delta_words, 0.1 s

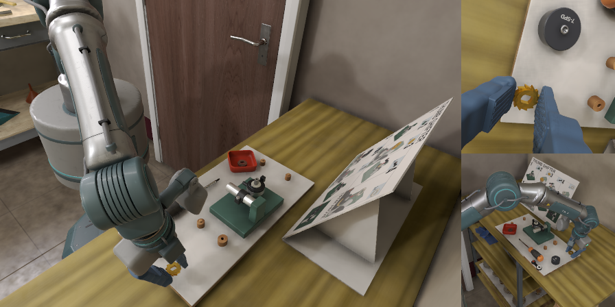R -72 525 326, 19 96 22, 63 -29 72, 24. Base. Camera 585, 3 62 78, 100 -5 0

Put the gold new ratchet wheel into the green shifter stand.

R right 21 up 25 away 24 tipaway 0 close 6 B500500500
